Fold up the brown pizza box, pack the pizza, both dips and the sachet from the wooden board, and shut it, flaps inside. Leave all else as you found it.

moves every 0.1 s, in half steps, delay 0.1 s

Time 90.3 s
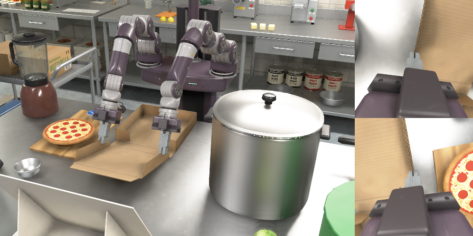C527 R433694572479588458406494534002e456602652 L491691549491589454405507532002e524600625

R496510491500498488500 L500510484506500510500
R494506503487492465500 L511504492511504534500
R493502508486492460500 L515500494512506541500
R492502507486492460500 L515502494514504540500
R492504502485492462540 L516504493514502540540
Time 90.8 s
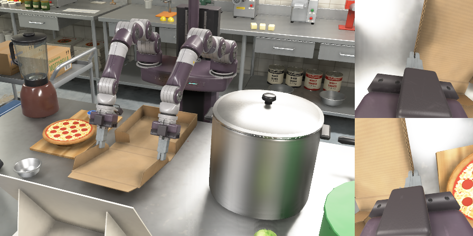C527 R432697569491591459406506533002e451607650 L490694545481591462406495535002e527606621

R493502501488494473540 L511504492510502531540
R496498503492498489540 L506500497504500514538
R499496502497500498518
R500496504
L501498503
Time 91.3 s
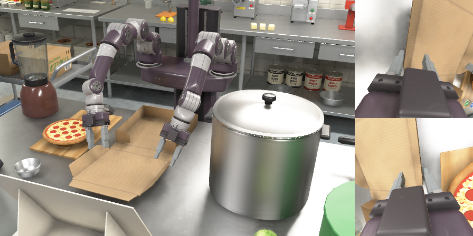C527 R430697569511587452408527527053e443609652 L492694543461587470411473536051e534608617

hold
R499480506501500503500 L506482506498498499500
R495448513499502506500 L514456512495498497500
R492424518498502508500 L517438519492498493500
R491420520499502511500 L518432521492498493500
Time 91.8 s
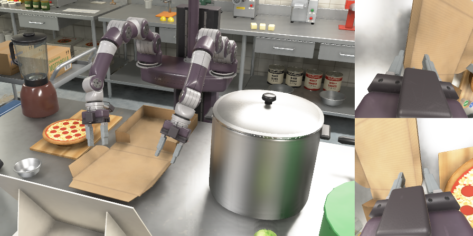C527 R430691571508587451407525528053e445601655 L494689545463587467410475536051e535600621

R491442516 L514450517496498495500
R496474507501502503500 L508478507
hold
hold
hold
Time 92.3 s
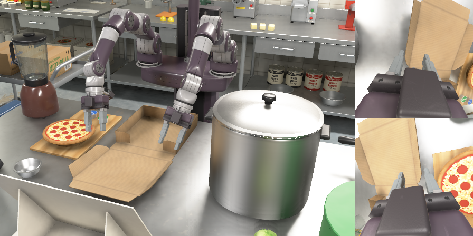C527 R428681573504587451407521529053e446596658 L496681547466587464409479535051e536595624

R503490504 L502492505
R503482504e501488498 L501482503e498490499
R501470503e499474497 L501470503e497476496
R499458502e499464497 L502458501e499464497
R501448503e500458500 L501448503e500458500
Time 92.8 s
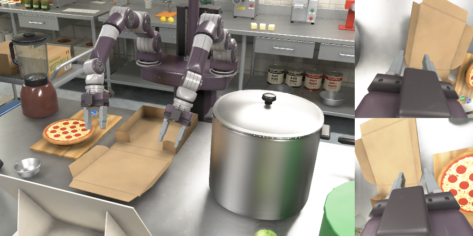C527 R428678573504587451407521529053e446592658 L496677547466587464409479535051e536591624

R501446503e500458500 L501446503e499458502
R501452503e501460498 L501452503e498462499
R501458503e499464497 L501458503e499464497
R502458501e499464497 L501460503e497464496
R501458503e499462497 L501458503e499462497
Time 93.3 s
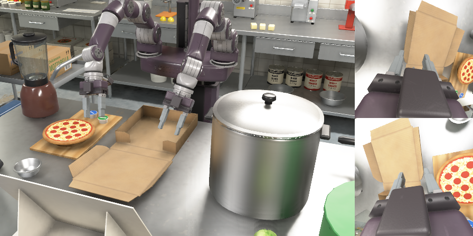C527 R428664573504587451407521529053e446578658 L496664547466587464409479535051e536577624

R501458503e499462497 L501458503e497462496
R501454503e499460497 L501454503e499460497
R501454503e499460497 L501456503e499462497
R501456503e499460497 L502456501e498462499
R501460503e500464496 L502460501e497464496
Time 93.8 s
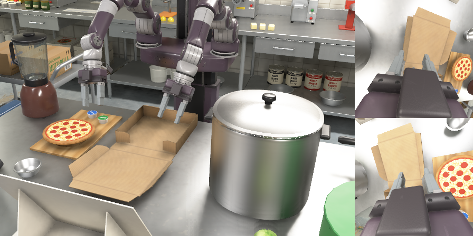C527 R428654573504587451407521529053e446569658 L496653547466587464409479535051e536568624

R501468503e498466495 L501466503e497466494
R501480503e498480495 L501480503e497480496
hold
hold
hold
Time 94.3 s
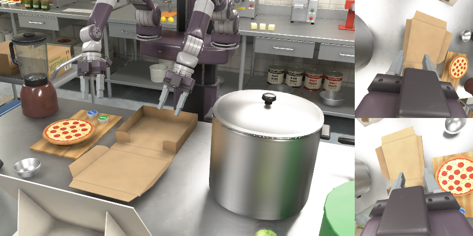C527 R428648573504587451407521529053e446562658 L496647547466587464409479535051e536561624

hold
R501498503
R503508520503500502460 L496508523502500497460
R505526549511500501460 L487528559507500492460
R504538571515500502465 L481540588511502488463
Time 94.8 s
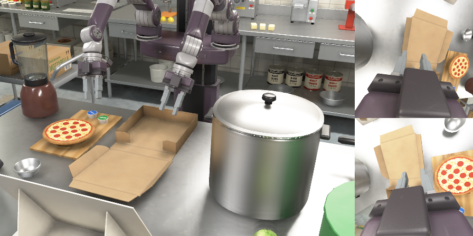C527 R429649575503588453407520530020e446561658 L495649550468588465408480535022e535560624

R504542578518500501500 L476542596511502488500
R504544578518500501500 L477542595511502488500
R504546578518500501500 L479544594514502487500
R505544576518500501500 L479544594514502487500
R507544577520500502500 L479544594514502487500
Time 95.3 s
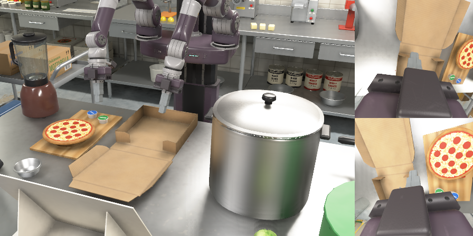C527 R429661595503594467406514532000e446559661 L489661574478594475407487534000e527557630

R507542577519500504500 L478544593513502489500
R506542579517500503500 L478544593513502489500
R504542578518500501500 L479542594513502489500
R504544578518502501500 L479542594514502487500
R507544577520500502500 L479544594514502487500
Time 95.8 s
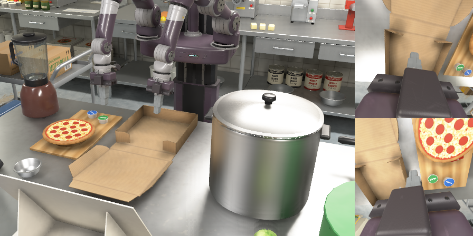C527 R430673616501598482406507534000e445559663 L483673599488598487406494535000e516559636

R508542576520500502500 L479544594513500489500
R507542577518500501500 L481544595513500489500
R506542579517500503500 L479542594513502489500
R505530560514500503500 L485532572511502492500
R504514530 L494514536
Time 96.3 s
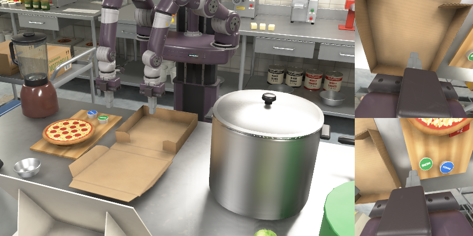C527 R432685636500600498406500535000e443563662 L477685623500600498406501535000e504565643

L501502507503500499500
hold
hold
hold
B500499500
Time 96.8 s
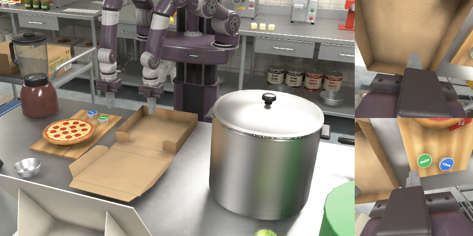C527 R432686637499600500406499535000e443565662 L477686625501600500406501535000e501567645

B500492500
B499480500
L498498503 B499466501
L492498507 B499454501
B499446500
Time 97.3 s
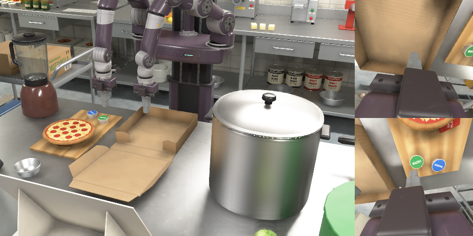C527 R420686642499600500406499535000e430565666 L466686630500600500406500535000e489567650

B498441500
B498442501
B499448501
B499456500
B499468500
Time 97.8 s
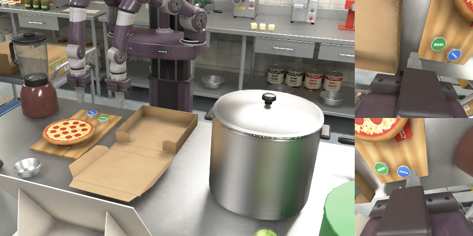C527 R394686651500600500406500535000e408565675 L439686640501600500406501535000e467567658

R507496499500500500500 B500482500
hold
hold
R504498500
hold
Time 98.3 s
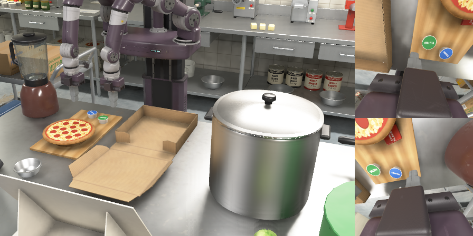C527 R390686653499600500406499535000e400564678 L435686641500600500406500535000e459567661

hold
hold
hold
hold
hold
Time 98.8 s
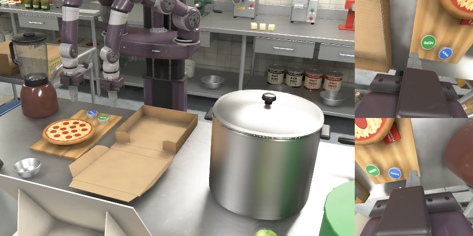C527 R389686653500600500406500535000e400565678 L434686642501600500406501535000e458567661

hold
R501542510 L500540509
R501582514500502500500 L497580514
R500586512 L499586511501500503500
R502564505500500500500 L500564504
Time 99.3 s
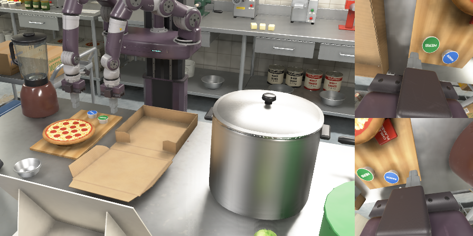C527 R389697655500600500407500536000e398572675 L433697643501600500406501535000e456574660

R503534502 L503534502
hold
hold
R503498504 L503498504
L502500501
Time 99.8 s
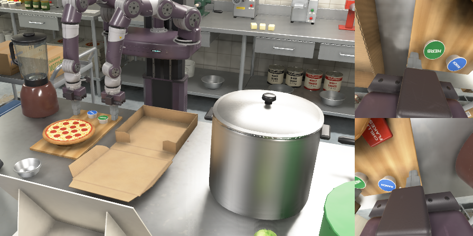C527 R389704655500600500406500535000e397580673 L433704643500600500406500535000e454581658

R502502501 L502502501
R502502501 L502504501
R502502501 L502504501
R503504502 L502504501
R503504502 L503504502
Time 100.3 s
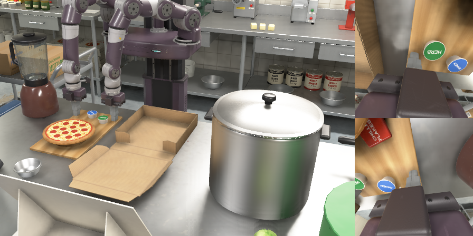C527 R389705655500600500406500535000e396580672 L433705643500600500406500535000e453582658

R503504504 L504506505
R509504512 L511506513
R517504523 L519506524
R522504531 L521506532
R521504532 L523506533
